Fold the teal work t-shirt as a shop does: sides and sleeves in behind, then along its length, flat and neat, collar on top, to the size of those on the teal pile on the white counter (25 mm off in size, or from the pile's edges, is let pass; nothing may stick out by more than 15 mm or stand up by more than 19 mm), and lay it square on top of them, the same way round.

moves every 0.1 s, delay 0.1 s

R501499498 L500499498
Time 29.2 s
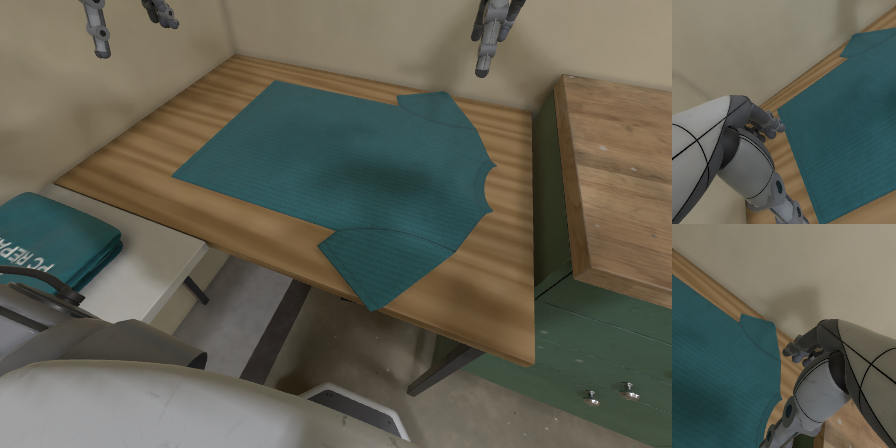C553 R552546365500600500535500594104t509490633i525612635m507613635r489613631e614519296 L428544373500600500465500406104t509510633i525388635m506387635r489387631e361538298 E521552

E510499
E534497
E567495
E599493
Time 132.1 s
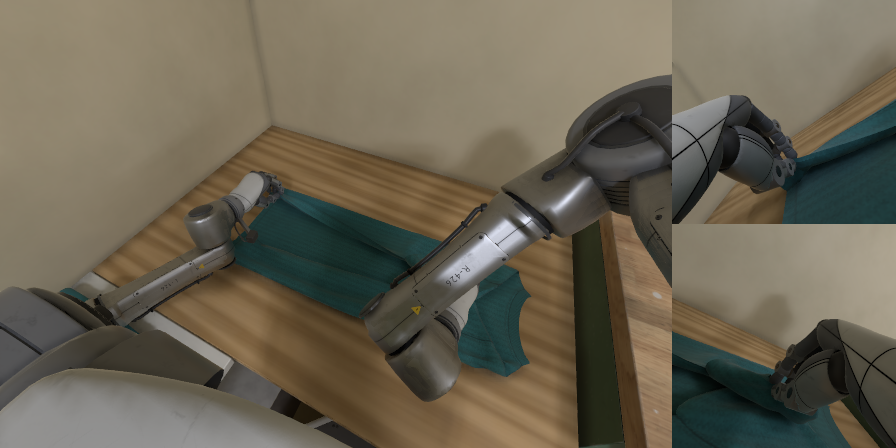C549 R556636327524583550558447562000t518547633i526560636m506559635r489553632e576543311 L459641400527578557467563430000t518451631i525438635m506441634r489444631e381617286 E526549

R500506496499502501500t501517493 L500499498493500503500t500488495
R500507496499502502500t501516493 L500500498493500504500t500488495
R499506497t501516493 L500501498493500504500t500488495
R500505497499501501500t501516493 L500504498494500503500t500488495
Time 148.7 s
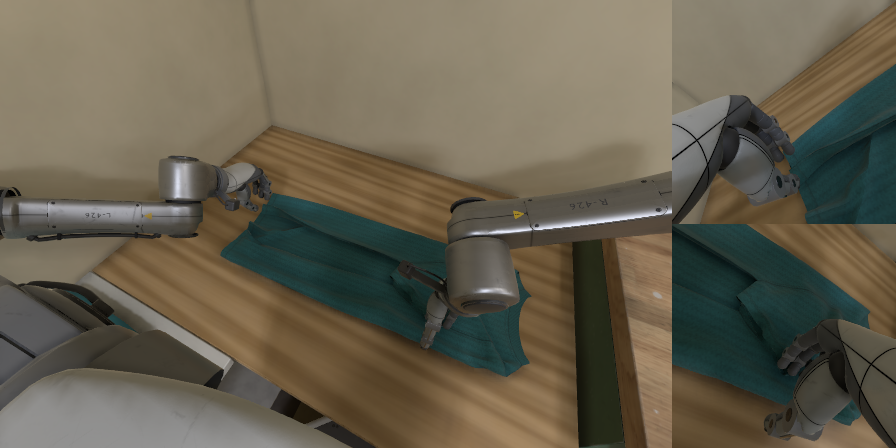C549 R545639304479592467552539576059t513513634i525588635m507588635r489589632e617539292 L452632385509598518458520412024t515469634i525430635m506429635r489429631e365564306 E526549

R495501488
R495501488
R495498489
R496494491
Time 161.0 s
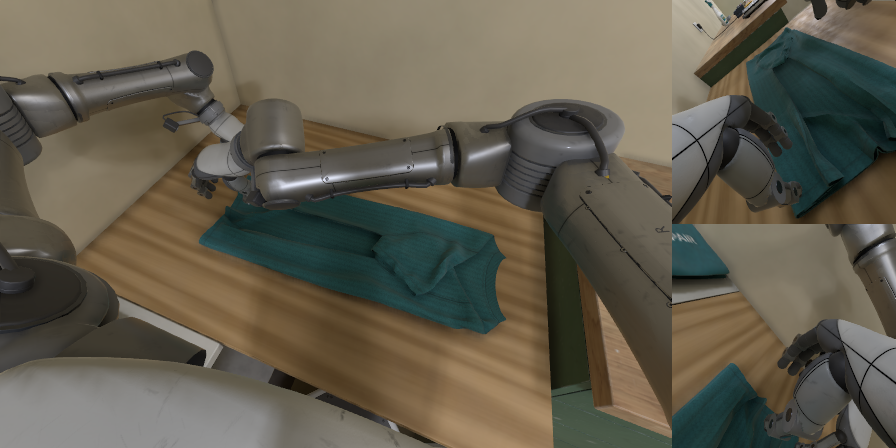C553 R447611350489597519403485521059t512513634i525588635m507588635r489589632e564557318 L444633393504600499406504534041t514478634i525420635m507420635r489420631e384558331 E520553

R503513487486509495500
R502508490490506497500
R501503494495503498500
R501500497
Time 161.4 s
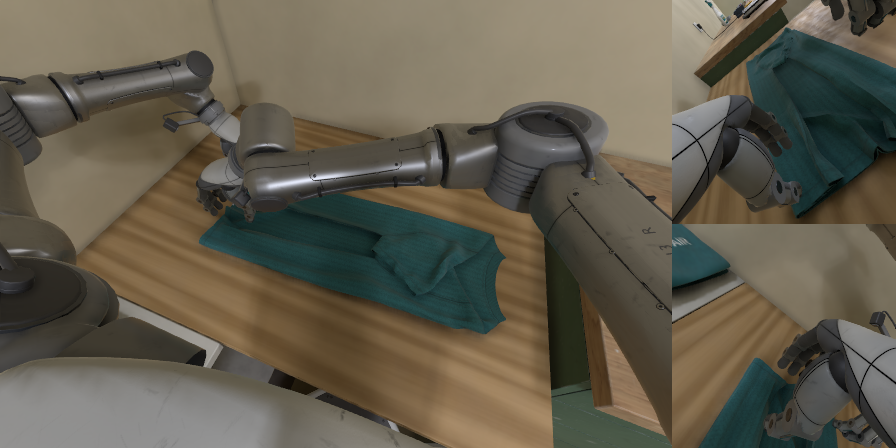C553 R448617345497600501406496534059t512513634i525588635m507588635r489589632e560558318 L444633393504600499406504534041t514478634i525420635m507420635r489420631e384558331 E520553

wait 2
R502499499 L501499499
R503499500 L504499500 B500500502
R506499501500501500500 L508499501500501500500 B500500505
R509499501500502500500 L512498502500502500500 B500500509
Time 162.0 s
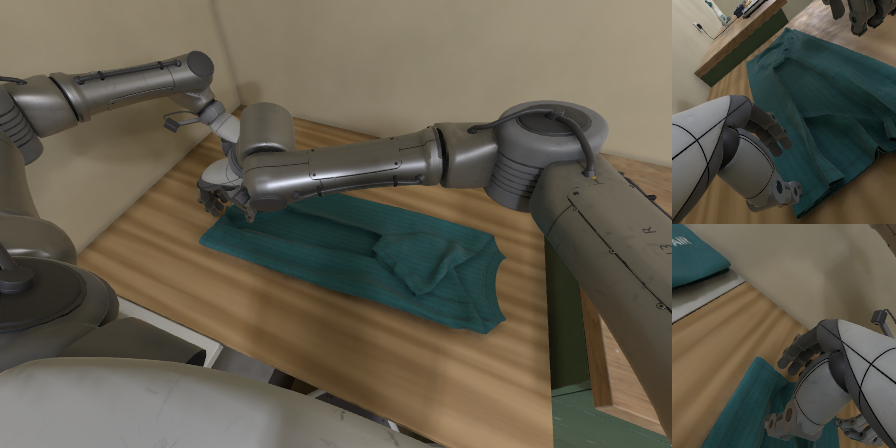C553 R449617345497600501406497534059t512513634i525588635m507588635r489589632e560558318 L445633394504600499406504535041t514478634i525420635m507420635r489420631e385558332 E520553

R512499502500503500500 L516498503501503500500 B500500513
R514499504500503500500 L520499503501503500500 B500500516
R517499504500504500500 L523499504500503500500 B500500518
R518499504500504500500 L526499505500504500500 B500500519
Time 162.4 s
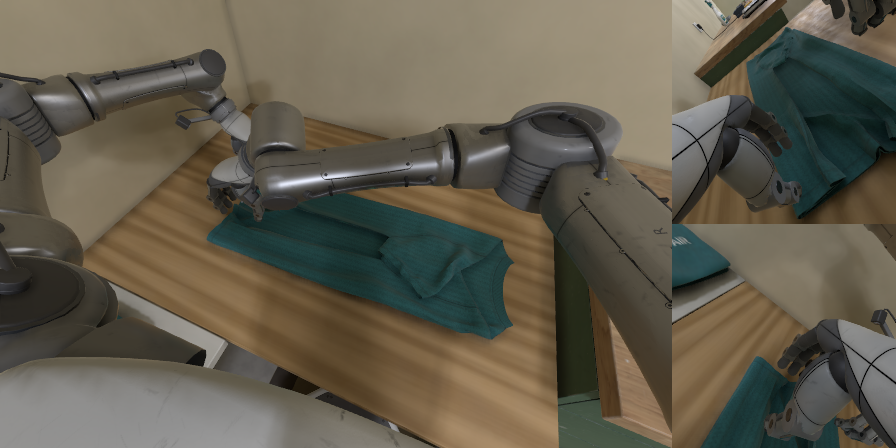C553 R453617347497600501407497538059t512513634i525588635m507588635r489589632e564558318 L451633395503600499407504538041t514478634i525420635m507420635r489420631e388560335 E520553

R520500505500504500500 L527499505500505500500 B500500521
R521499504500504500500 L528499504500505500500 B500500522
R521499504500505500500 L528498503501504500500 B500500522
R519499503500505500500 L527498503501504500500 B500500521
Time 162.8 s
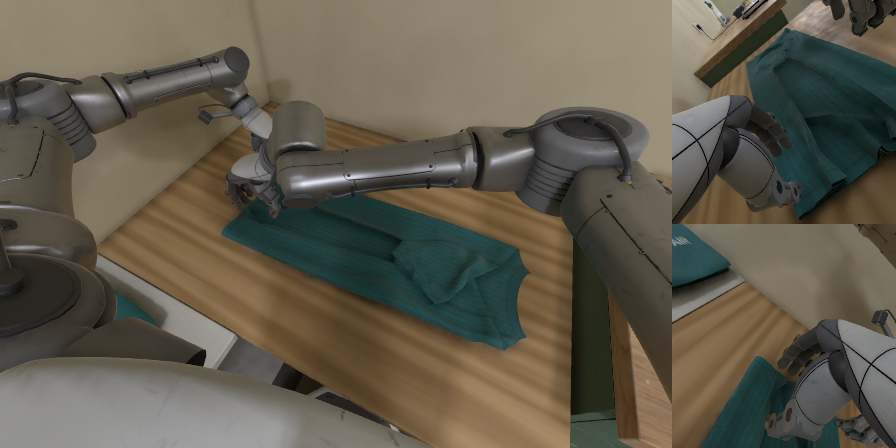C553 R462617349497600501410497544059t512513634i525588635m507588635r489589632e573560317 L464633398503600498411504545041t514478634i525420635m507420635r489420631e398564341 E520553

R519499503500504500500 L526498503500504500500e524503513 B500500520
R517499502500503500500 L524499502500504500500 B500500519
R515499502501503500500 L521499501501503500500 B500500517
R512499501500503499500 L517499500501502500500 B500500513
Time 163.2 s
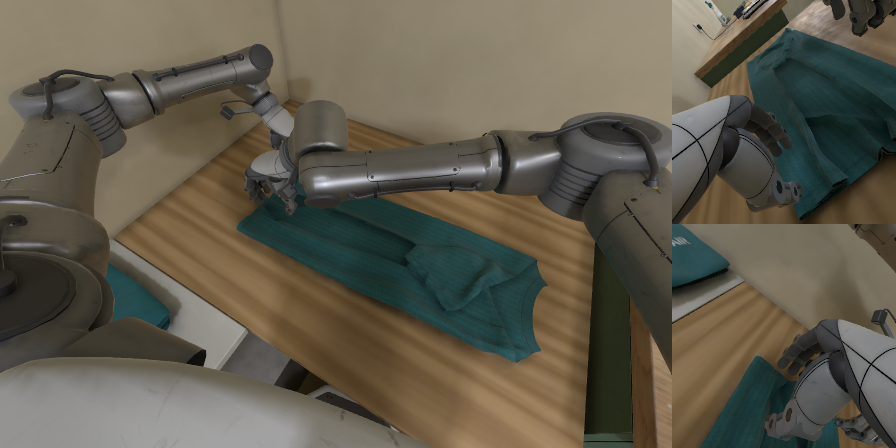C553 R469617351497600501413497549059t512513634i525588635m507588635r489589632e578560316 L473633400503600498413504549041t514478634i525420635m507420635r489420631e405564346 E520553

R510499500500502499500 L513498500500502500500 B500500510
R507499500500501500500 L509499499 B500500507
L504499499
hold
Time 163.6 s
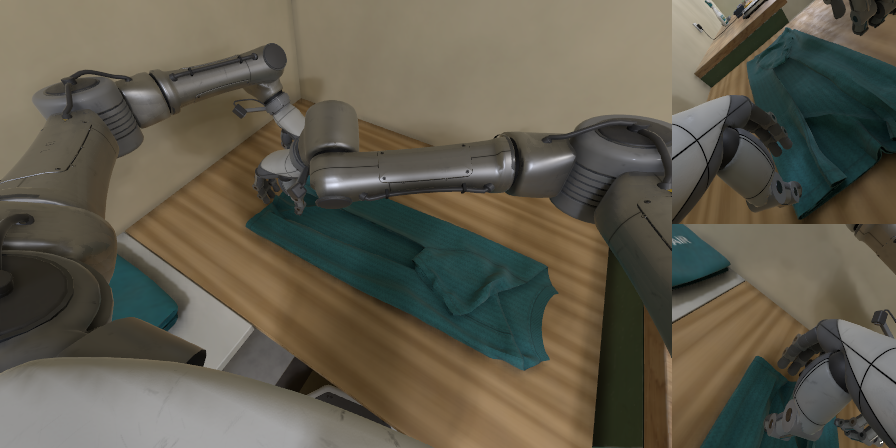C553 R473617352497600501415497552059t512513634i525588635m507588635r489589632e582560315 L479633400503600498415504552041t514478634i525420635m507420635r489420631e410566348 E520553

hold
hold
R495502502t501504500i500497500m500497500r500497500 L501500498
R490505505t501506500i500495500m500495500r500495500 L501502498
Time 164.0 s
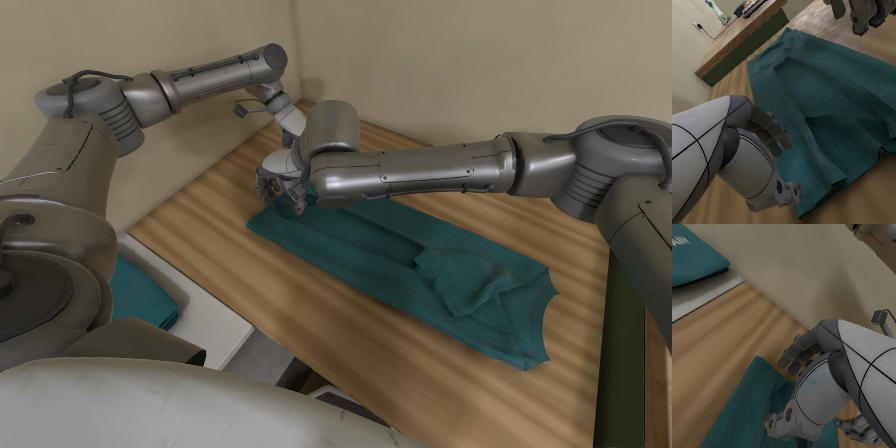C553 R472617353497600501415497552057t513514634i525588635m507588635r489588632e581561315 L479633401503600498415504552041t514478634i525420635m507420635r489420631e410566348 E520553

R486508507i500495500m500495500r500495500 L500503499
R485510508t501504500i500495500m500495500r500495500 L499503499
R485513508t500499500i500499500m500499500r500496500 L500503498
R486514508t500505500i500497500m500499500 L500504498
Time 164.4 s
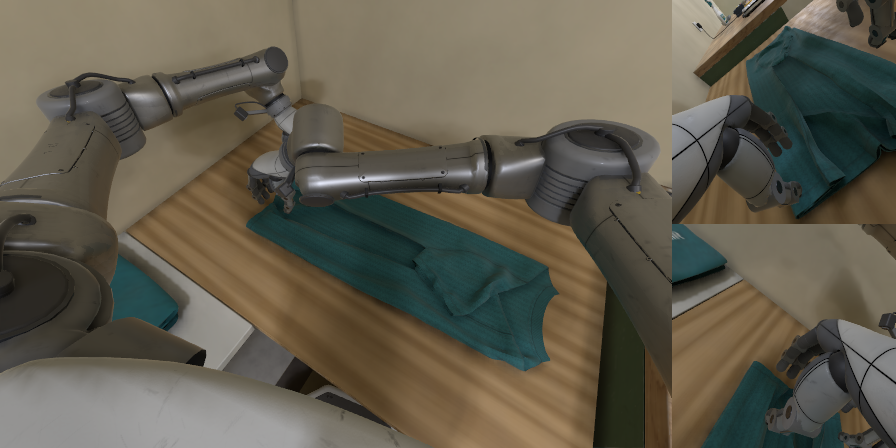C553 R466622356498600501414498552046t513519634i525582635m507582635r489582632e573563316 L479635400503600498415504552041t514478634i525420635m507420635r489420631e410567347 E520553

R486516508t500500501i500499500m500499500 L501504498
R487517507t500501500m500499500 L501504498
R489518506t500508498i500494499m500496499 L500504498
R491518505t500501500i500499500m500499500 L500504498
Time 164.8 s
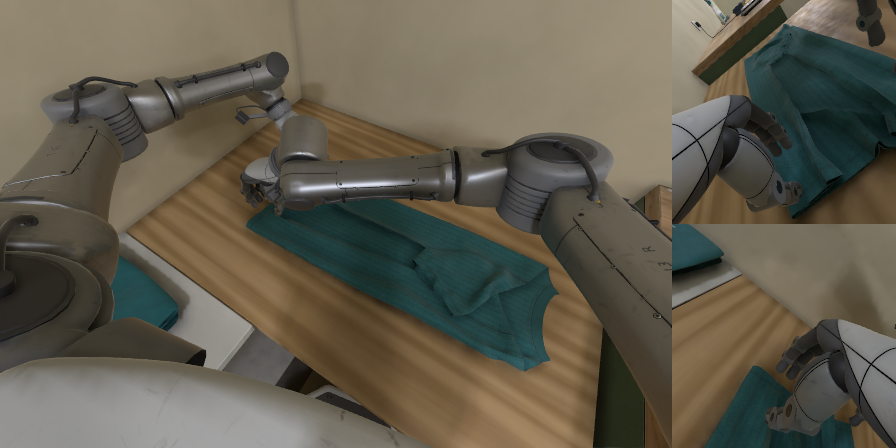C553 R460630360498600501414498552041t514522634i525579635m507580635r489581632e566568316 L479638400503600498415504552041t514478634i525420635m507420635r489420631e410568347 E520553

R493518503 L501503498
R495517502 L501503498
R497516501t500499500 L500502498501500501500
R498513500 L500502498
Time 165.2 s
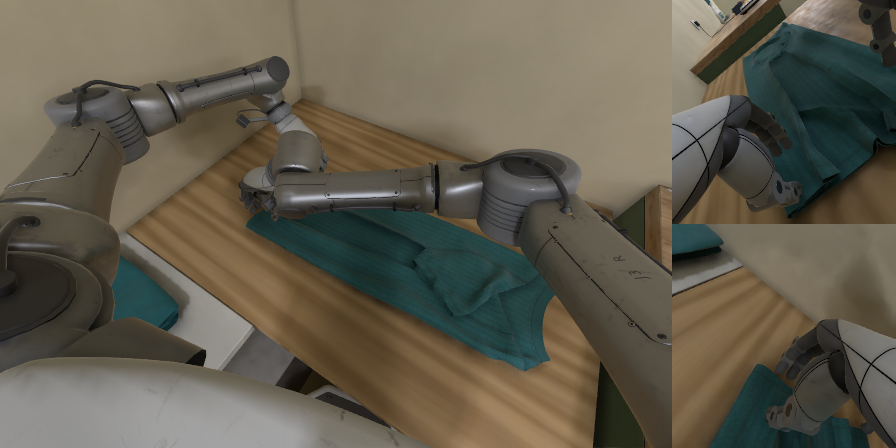C553 R458638362498600501415498552042t514522634i525579635m507580635r489581632e562573315 L479639400503600499415503552041t514478634i525420635m507420635r489420631e411569347 E520553

R498507499
hold
hold
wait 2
R501502499 L501502499
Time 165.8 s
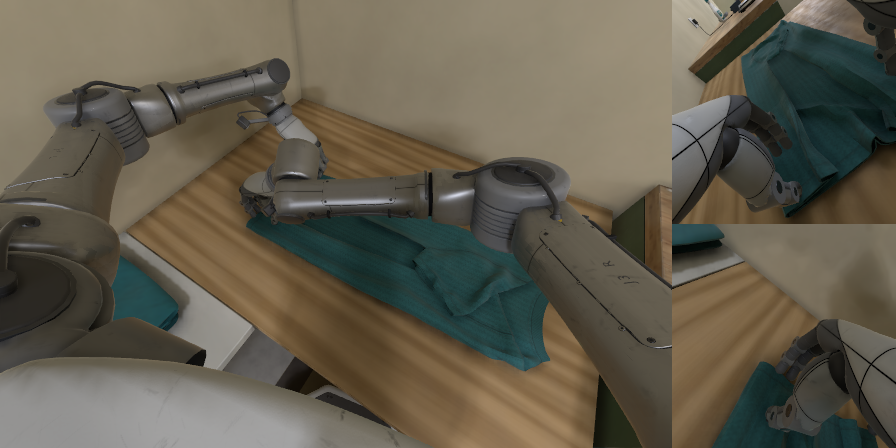C553 R457640362497600501414497552042t514522634i525579635m507580635r489581632e561575314 L479640400502600499415503552041t514478634i525420635m507420635r489420631e410569347 E520553

R501505499e497500500 L501505499
R500508499e496499500 L501508499
R499509499e495498500 L500508499
R500508499e494497501 L500508499
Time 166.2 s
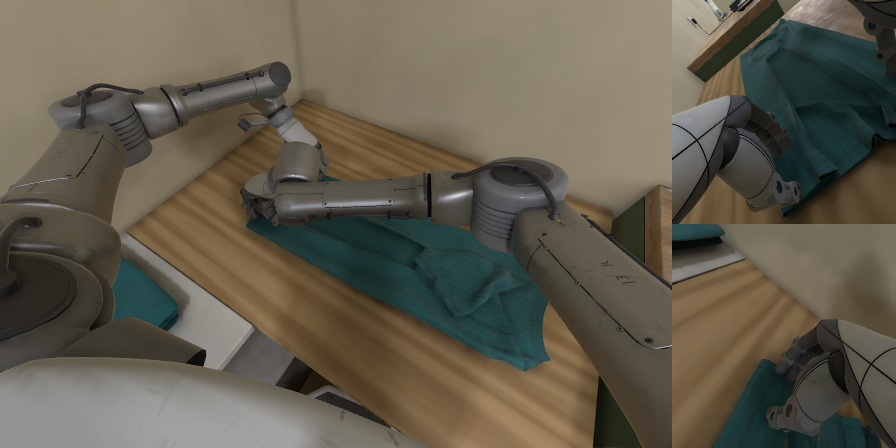C553 R457643362497600501414497552042t514522634i525579635m507580635r489581632e560575314 L479643400502600499415503552041t514478634i525420635m507420635r489420631e412571347 E520553

R500506499e495496501 L501506499
Re495498501 L501503499
hold
L502501500
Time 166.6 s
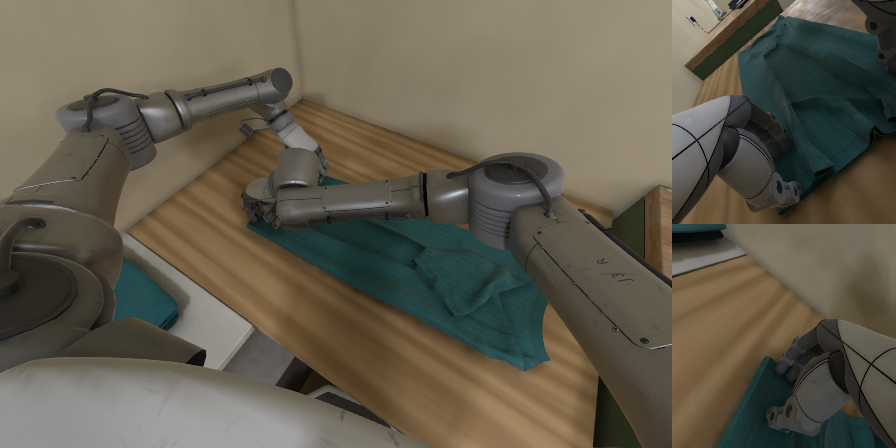C553 R457645363498600501414497552042t514521634i525579635m507580635r489581632e559574315 L479645401502600499414502552041t514478634i525420635m507420635r489420631e412572348 E520553

L503501501t500501501
L503500502
L504500503
Rt500501500i500501500 L504501504
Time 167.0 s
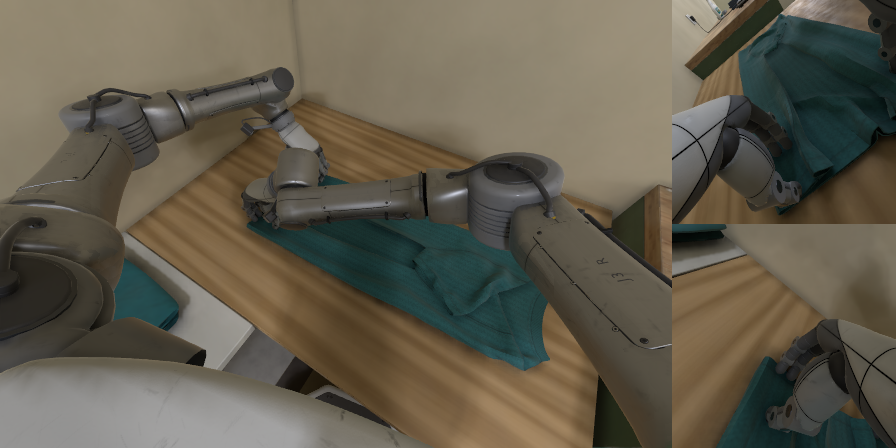C553 R457645363498600501414497552042t514521634i525579635m507580635r489581632e559574315 L480645402502600499414502552041t514478634i525420635m507420635r489420631e414572348 E520553

L504501504
L504501503
Rm500500501 L504501503t500502500
L504501503
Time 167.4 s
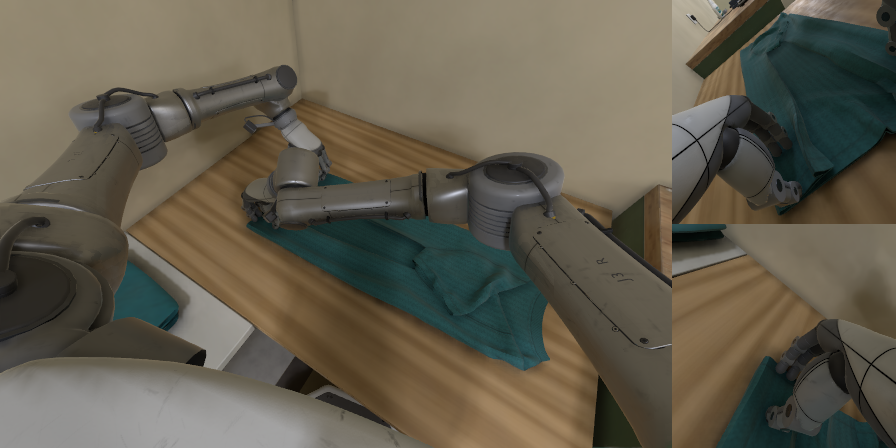C553 R457645363498600501414497552042t514522634i525580635m507580635r489581632e559574315 L481645404502600499415502552041t514478634i525420635m507420635r489420631e416572349 E520553

L503501502
Lm500499500
L501501500
hold
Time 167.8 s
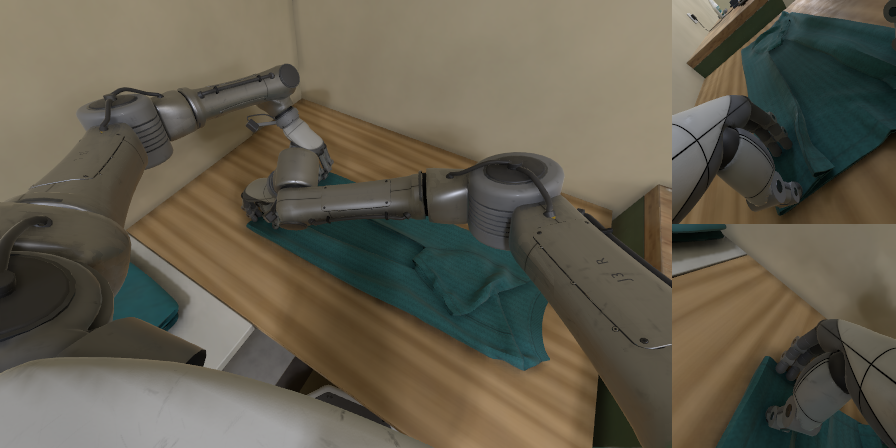C553 R457645363498600501414497552042t514522634i525580635m507580636r489581632e559574315 L482645405502600499414502552042t514478634i525420635m507420635r489420631e418573350 E520553

hold
R501501498t500502500i500499500m500498499r500497500 L501501498t500499500i500501500m500501500r500501500
R502501497t500504499i500498500r500495500 L502501498t500496499r500504500
R503501497t501513498i499494499m500495499r500494500 L503501498t501488498i499506499m500503499r500505500
Rt502520496i499490498m500494499 L503501497t502480496i499510499m500505499
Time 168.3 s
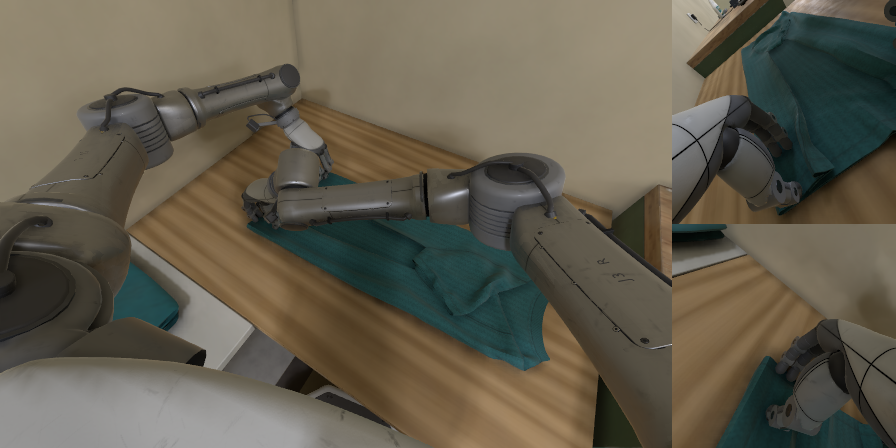C553 R457645362498600501415497552036t515526633i525578635m506578635r489576632e559574315 L483645405502600499415502552037t514475634i525422635m507421635r489423631e418573350 E520553

R503500498t501520496i499489498m500494499r500497500 L503500497t502480495i499511498m500506499r500503500
R503500497t501515496i500491498m500494499r500496500 L502500497t501485496i499509498m500506499r500503500
Rt500509497i500493499m500494499r500495500 L502499497t500491497i500507498m500506499r500505500
R503499498t499506498i500494499m500495499r500495500 L502499498t499494499i500505499m500505499r500505500
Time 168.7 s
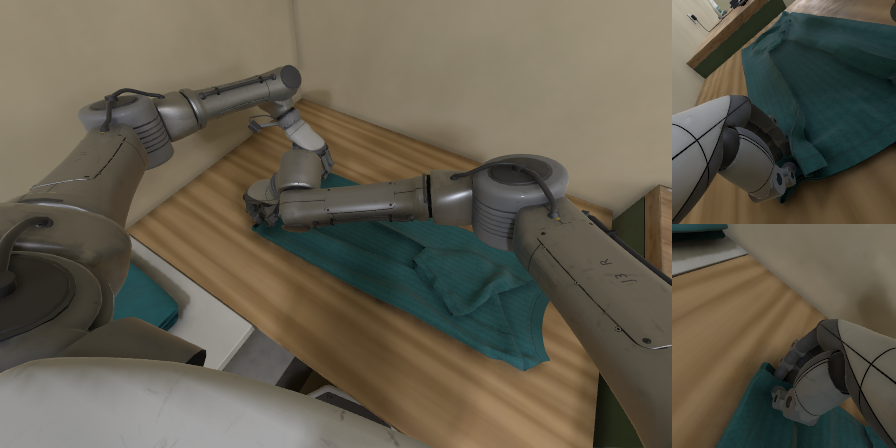C553 R458645362497600501415497552008t518544630i524567633m506571634r489572632e560574315 L483645404502600499415503552010t518456629i524433633m507428634r489427631e418573349 E520553

R503499498t499504499i499495499m500495500r500496500 L502499498t499496500i500504500m500504500
R503499497t499504499i499495499r500496500 L503499498t499496499i500505499m500503500r500503500
Rt499505499i500495499m500496500r500496500 L503499497t499495499i499506499m500504500r500504500
R502500497t499506498i500494499m500496499 Lt499494498i499506499m500504500r500504500
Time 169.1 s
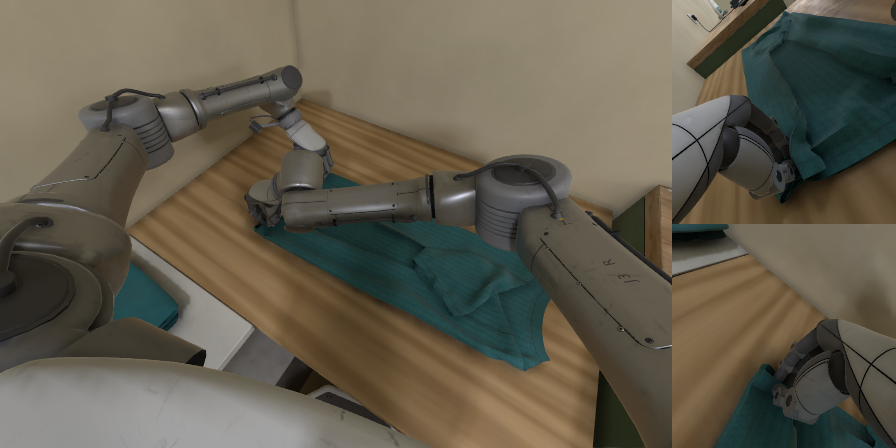C553 R459645361497600501415497552003t518546630i524564633m507566634r489566632e562574315 L484645403502600499415503552003t518454630i524436633m507433633r489432631e418573349 E520553

R503500497t499507498r500497499 L502499498t499493498
Rt500508498i499493498m500496499r500497499 L502499498t500492497i500507498m500503499r500503500
R503500498t500508497m500495499 L502499497t500491497m500504499
R503500497t500508497i499492498r500498500 L502500497t500491497i499508498r500503500
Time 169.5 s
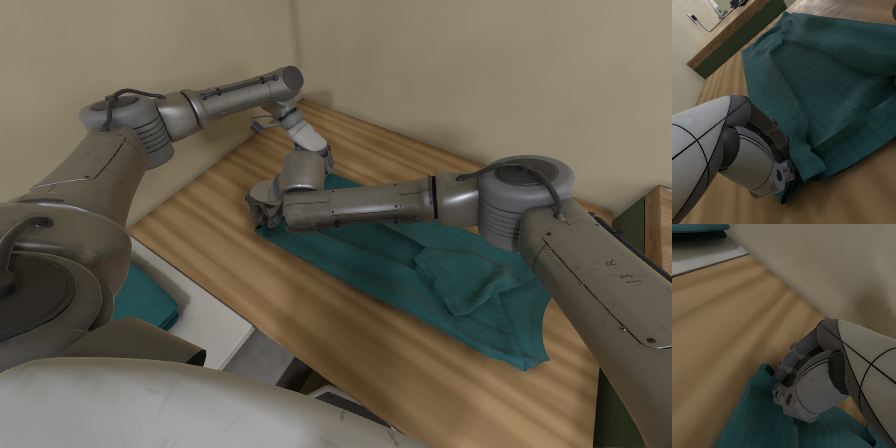C553 R459645361497600501414497552002t518547630i524564634m507565634r489563631e562574315 L485645403502600499415503552002t518454630i524436634m507435634r489436631e418573349 E520553

Rt500509497r500498500 L502500498t500491497
R502500498t500509497m499495499 L503499497t500490497m500504499
R502500498t500510496i499491497m499494498r500498500 Lt500490496i499509497r500502500
Rt500510496r500498500 Lt500489496m499504499
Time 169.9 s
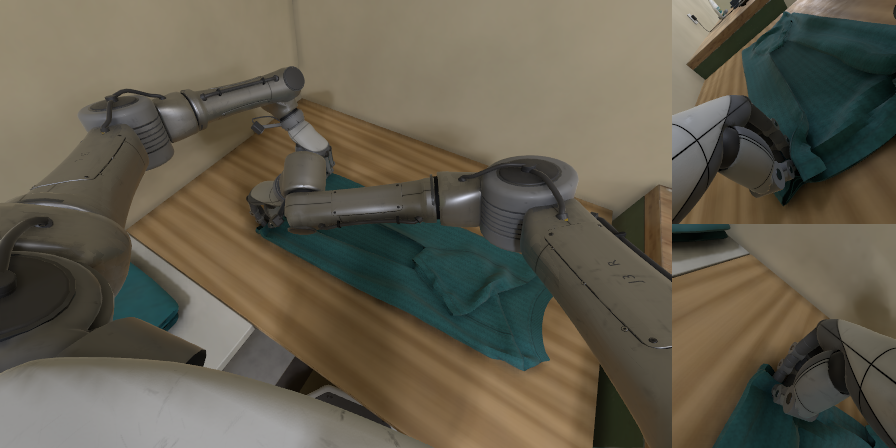C553 R460645360497600501414497552001t518546631i524563634m506564635r489562631e563575315 L486645403502600499415503552001t518454631i524436635m507436634r489438631e418573350 E520553

Rt500511496m500494498 Lt500489496m499505499
Rt500511496 Lt500489496
Rt500511496 L500500499t500489496i499510497r499501500
Rt500511496i499490497r500499500 Lt500488496m500505498
Rt500511496m500494498 Lt500488496r500502500
Rt500511496r500498500 Lt501488495i499511496
Rt500512495i499490496m500493497 Lt501488495m500506498
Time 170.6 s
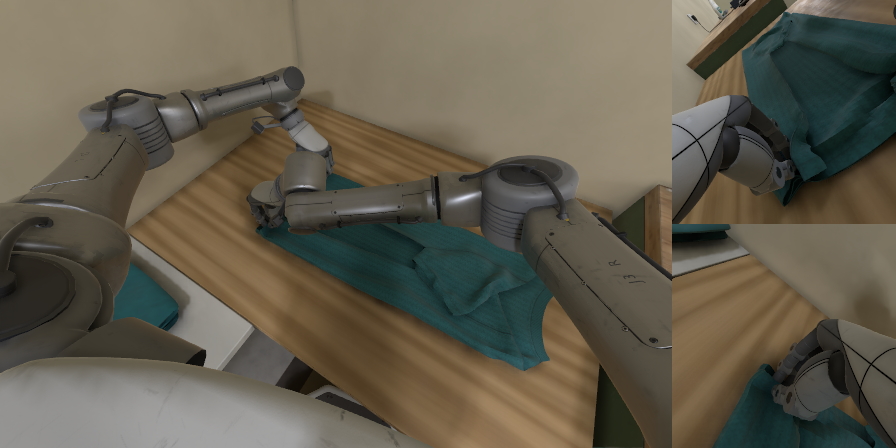C553 R460645360497600501415497552001t518546631i524563635m506564635r489560632e563575315 L486645403502600499415503552001t518453632i524436635m506437635r489440632e418573350 E520553

Rt500512495i499489496 Lt501487495i499512496
R501500499t500512495 L501499499t501488495
R502493498501500500500t500512495 L501493498t501487495r500501500e502495502
R502485498501500501500t500512495 L501485498t501487495
R502480498t500512495 L502479498500500501500t501487495i499512496r500501500
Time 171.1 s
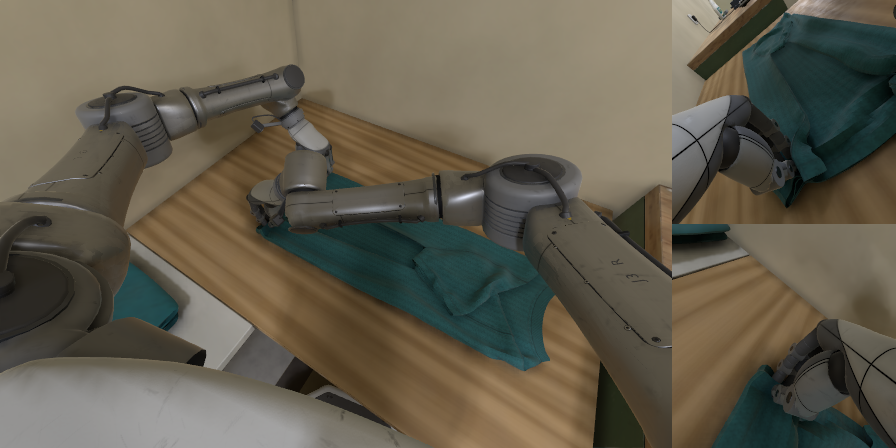C553 R461642360497600502415496552001t518546632i524563635m507563635r489559632e565573315 L486642402502600499415503552000t518454632i524437635m506438635r489441632e417571349 E520553

R503478497t501512495 L503478497t501486495m500506498r500501500
R504477496501500501500t501513495 L505477496501500501500t501486494
R505477495t501513495 L505476496t501486494r500501500
R507476495501500501500t501513495r500499500e510484502 L507476495501500501500t501486494i498513496m500505498r500502500
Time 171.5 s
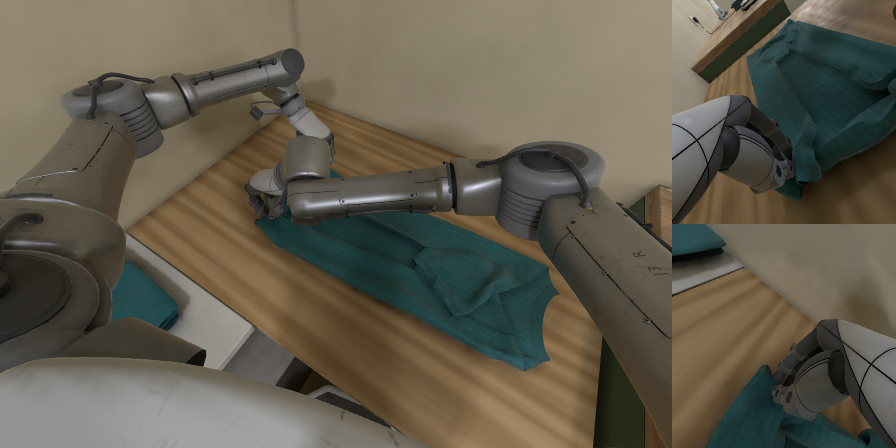C553 R462633359496600503415495552001t518546632i524563635m507563635r489559632e568568316 L487633402501600500414501552000t518453632i525437635m507439635r489442632e415566350 E520553

R508476495501499502500t501513495 L508476493t501486494
R510476493t501513495 L510475493500500501500t501485494i498513495
R512475492500500501500t501513495 L511475492500500502500t501485494m499506498
R513474491500500501500t501513495 L514474491t501485494e503486502
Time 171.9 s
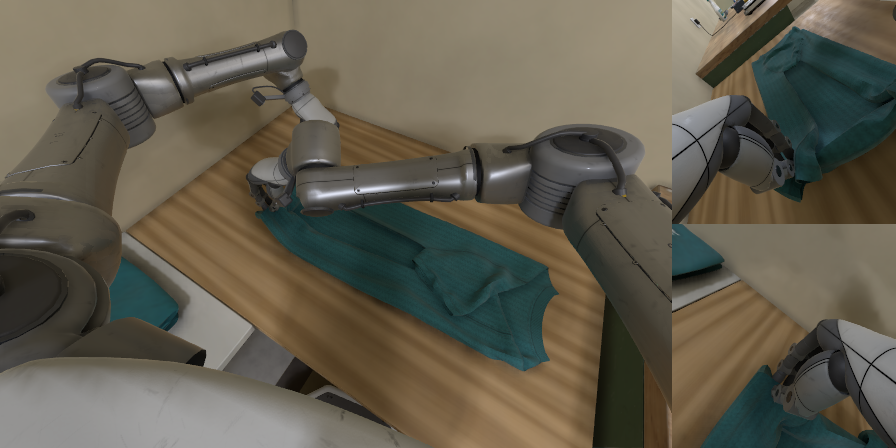C553 R466623357493600504415492551001t518546632i524563635m507563635r489558632e575562316 L491623399499600500415499552000t518453632i525438636m507440635r489444632e415561350 E520553

R515475489501500501500t501513495 L515474490501500501500t501485494e504485503
R518475488501500501500t501513494 L517474489501500501500t501485493
R518477489500500502500t501513494 L518476489501500501500t501485493
R511486492500500501500t501513494 L512485492t501484493
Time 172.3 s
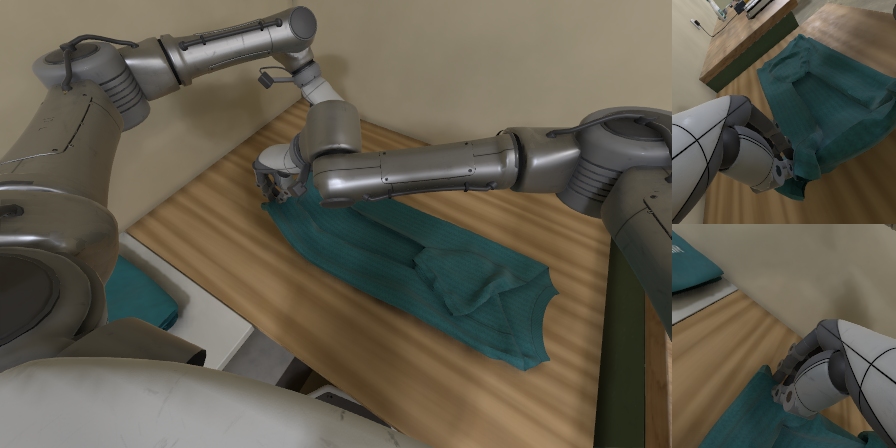C553 R473612353491599506415490551001t518546632i524563635m507563635r489558632e584557315 L498612395497600502415497552000t518453632i525438636m506441635r489444632e416555352 E520553

R504495496t501513495 L504494496t501485494
Rt501513495 Lt501485494
Rt501513495 Lt501484494
Rt501513495 Lt501484493
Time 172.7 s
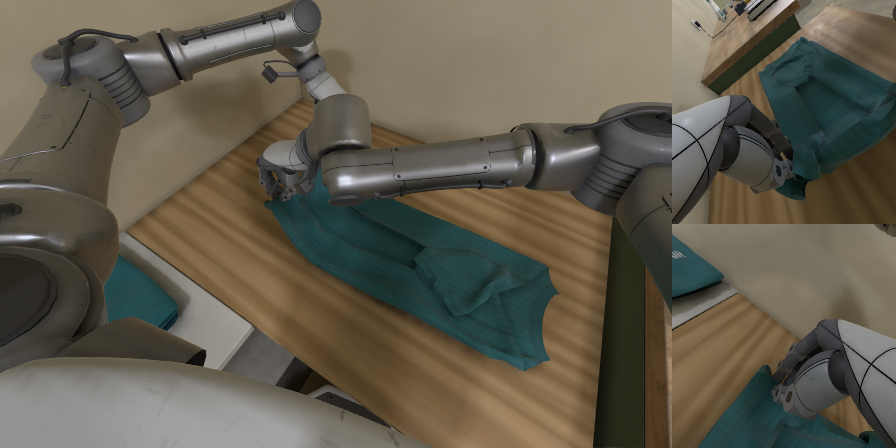C553 R473611352491599506415490551001t518546632i524563635m507563635r489558632e585556314 L499611395497600502415497552000t518453632i525438636m506441635r489444632e416554351 E520553

Rt501513495 Lt501484493i498513495r500501500
Rt501513494m500493497 L502499498t501485493
R501499498t501513494 Lt501485493
Rt501513494 L501499498t501485493
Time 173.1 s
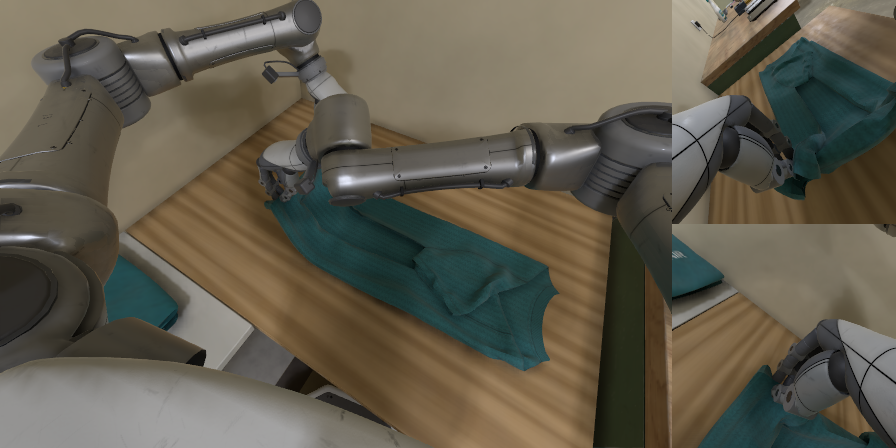C553 R474611352491599505415490551001t518546632i524563635m507563635r489558632e585556314 L499611395497600502415497552000t518453632i525438636m506441635r489445632e416554352 E520553

Rt501513495 Lt501484493
Rt501513495 Lt501484494
Rt501513495 Lt501484494
Rt501513495 Lt501484493
Rt501513494 Lt501484493i498514495m500505497
Rt501513494 Lt501484493
Rt501513494 Lt501484494
Rt501513495 Lt501484494
Rt501513495 Lt501484493
Rt501513495 Lt501484493m500506498r500501500
Rt501513495 Lt501484493
Rt501513494 Lt501484493
Rt501513494 Lt501484493i498515495
R504495496t501513494 L504495496t501484493
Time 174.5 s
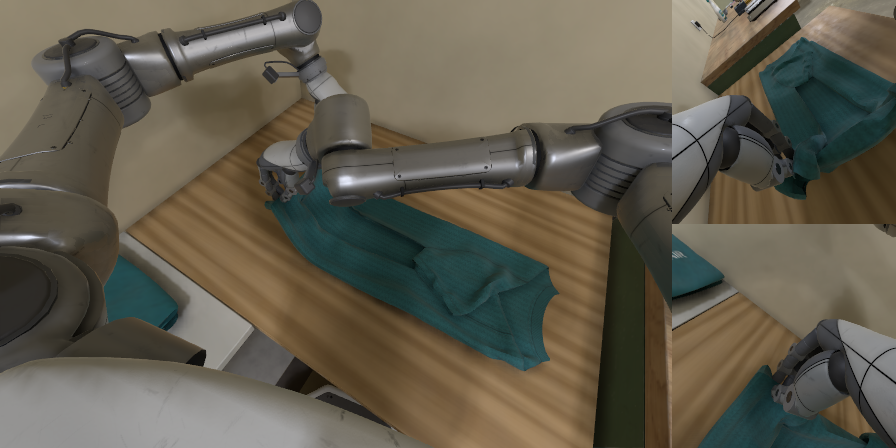C553 R474611352491599505415490551001t518546632i524563635m507563635r489558632e585556314 L499611394497600502415497552000t518452633i525437636m506441635r489446632e416554352 E520553

R513486491501500501500t501513495 L513486491501500501500t501484493
R522479486501500502500t501513495 L522479486501500502500t501483493
R528478483t501513495e529486490 L527477483501500502500t501483493
R529479482501500502500t501513495e531485488 L529478482t501483493m500506497
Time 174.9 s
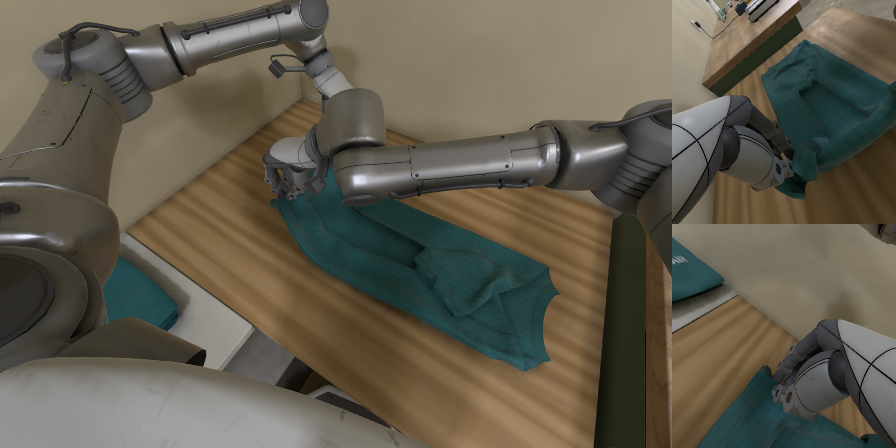C553 R479606349490599506415488551001t518546632i524563635m507563635r489558632e592554312 L504606391496600502415495552000t518453633i525438636m506441635r489446632e418552352 E520553

R529480482t501513495e531486487 L529480481501500501500t501483492r500501500
R530483481500500501500t501513494 L530483480t501483492
R532483480500499501500t501513494 L533483480501500501500t501483492e522490505
R535485478501499502500t501513494 L534486478501500502500t501483493
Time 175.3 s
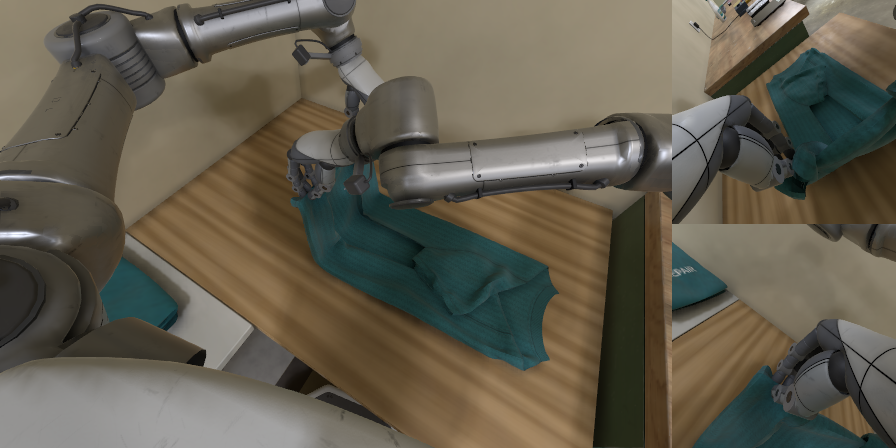C553 R493597341487599508415485551001t518546632i524563635m507563635r489558632e609548304 L518597383494600504415493552000t518453633i525438636m506442635r489447632e427546355 E520553

R536488477501500502500t501513495 L536487477t501483493
R537491477t501513495 L536490477501500501500t501483493
R537493477500500501500t501513495 L536493477501500501500t501483492
R536495477501500502500t501513495 L537495477501500501500t501483492
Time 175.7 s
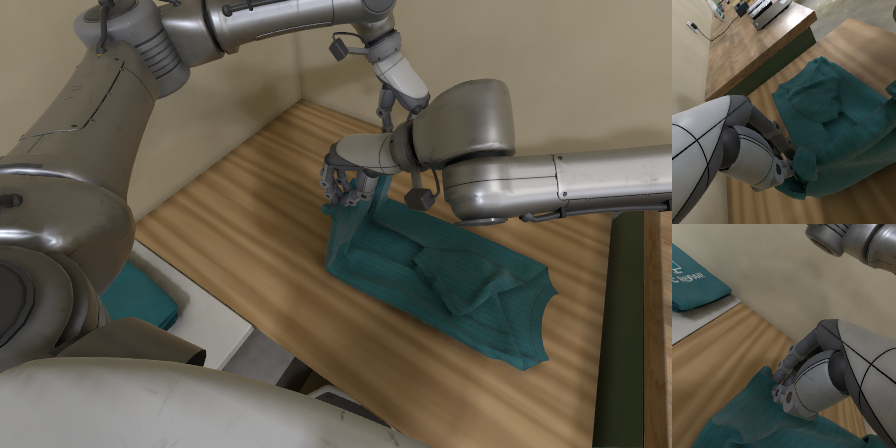C553 R508593332485598510416482551001t518546632i524563635m507563635r489558632e625546292 L533593374491599505415490552000t518453633i525438636m506442635r489447632e438544357 E520553

R537498477t501513495 L537497477501500501500t501483492e535495503
R532500480501500501500t501513495e528474465 L534499479501500501500t501483493i498514494
R524502485t501513494e513437473 L525501483t501483493
R519502488t501513494e502427478 L518501487501500500500t501483493
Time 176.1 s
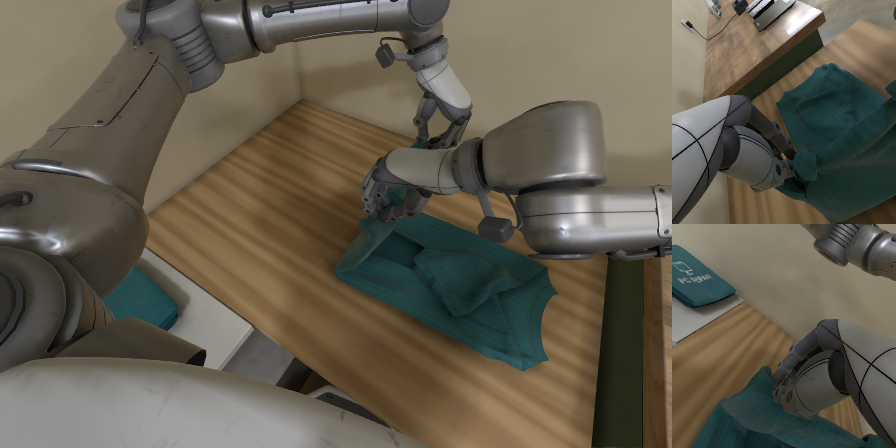C553 R521592324482598512416479551001t518546632i524563635m507563635r489558632e635543281 L546592367489599506415487551000t518453633i525439636m506442635r489447632e447543358 E520553

R517501489499499500500t501513494e499444480 L514501490t502483493
R517502489499499501500t501513495e501463481 L515502489t502483493
R524505486500500501500t501513495e506474476 L523505485501500501500t502483493
R530508481500500501500t501513495e512485469 L530508481t501483493
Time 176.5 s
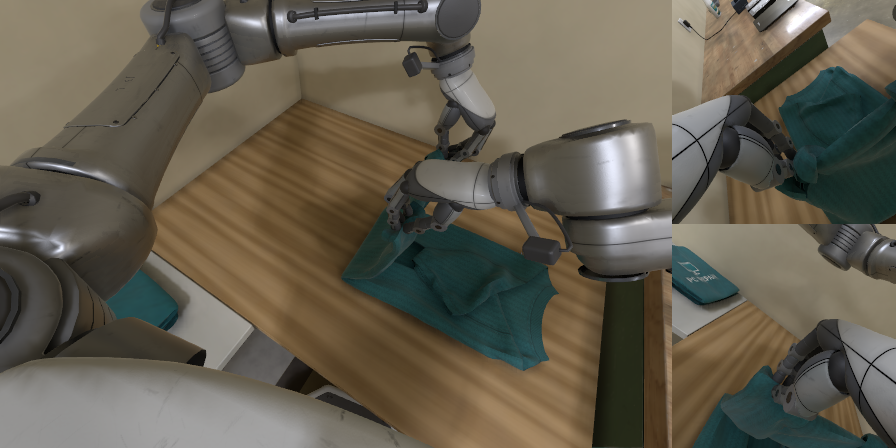C553 R530593319481597512416477550001t518546632i524562635m507563635r489558632e638518268 L556594361488599507415486551000t518453633i526439636m506442635r489447632e458543358 E520553

R532511478500500502500t501513495e516496466 L533510479501500501500t501483493
R531513480t501513494e516504467 L531512480501500501500t501483493
R529515482501500501500t501513494e516510468 L528514482501500501500t501483493
R526516484t501513495e515514469 L526515483501500501500t501483493
